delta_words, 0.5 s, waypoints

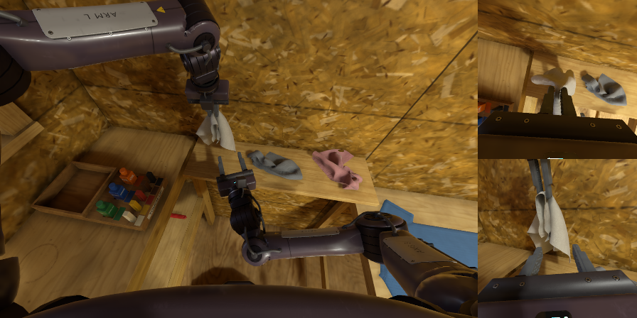R -29 486 384, -22 -2 97, 97 -6 22, 55. L -82 375 483, 0 95 32, 100 1 -4, 11. Base. Head 0 52. Camera 1635, 0 79 62, 100 0 0

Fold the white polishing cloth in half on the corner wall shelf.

R left 31 up 3 away 9 tipaway 12 cw 6 tipleft 5 L right 10 up 10 ccw 4 close 5 B500500500 E500500
